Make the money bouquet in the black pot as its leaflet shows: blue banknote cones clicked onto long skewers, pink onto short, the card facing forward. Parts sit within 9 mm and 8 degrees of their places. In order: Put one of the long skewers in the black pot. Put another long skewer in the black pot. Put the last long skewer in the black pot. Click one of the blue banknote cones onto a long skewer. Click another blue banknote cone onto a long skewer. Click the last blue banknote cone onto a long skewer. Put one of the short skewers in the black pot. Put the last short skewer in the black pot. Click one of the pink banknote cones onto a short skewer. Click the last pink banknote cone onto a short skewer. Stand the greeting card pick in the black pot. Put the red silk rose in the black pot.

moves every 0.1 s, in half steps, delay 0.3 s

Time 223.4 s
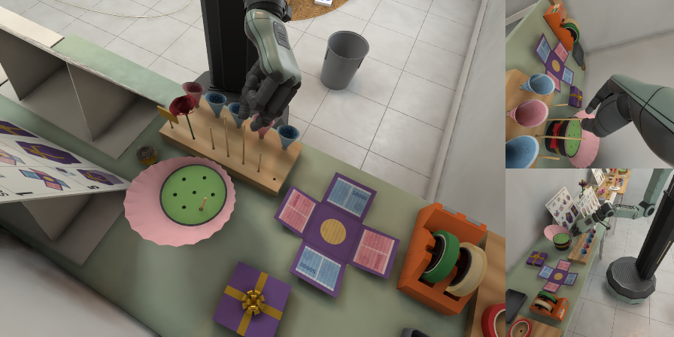C563 R505607330454577455557486419003t519540648i521573651m508552589r487548580e487580461

R494510493
hold
hold
hold
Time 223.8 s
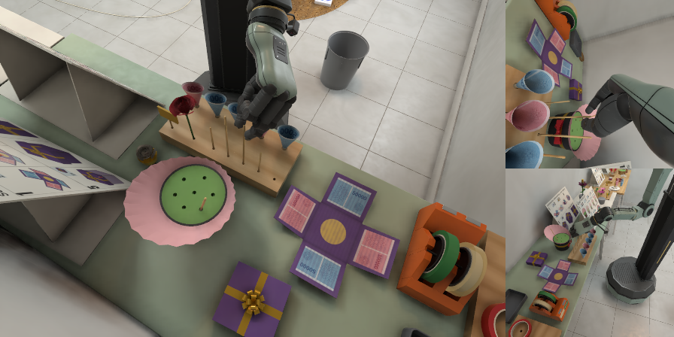C563 R503610328450576459548485413003t519540648i521573651m508552589r487548580e488579458

Rt500503500i500495500
Rt501505500i501494500
Ri501493500
Rt500504500i501493500
Rt500504500
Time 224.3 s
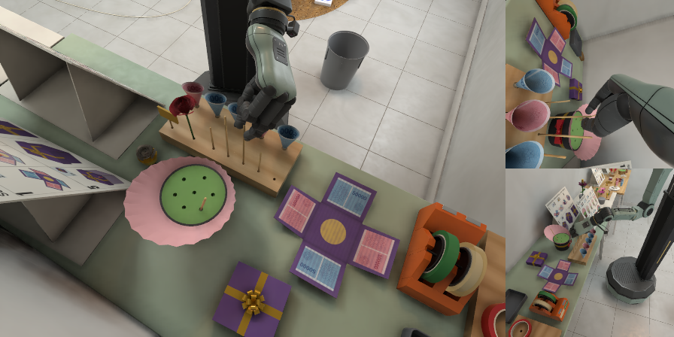C563 R503610328450576459548485413001t519541649i521570651m508552589r487548580e488579458

Rt499500500i500497499
Rt501504498i501495498m500500499r500500499
Ri501494498m500500496r500500496
Rt501506498
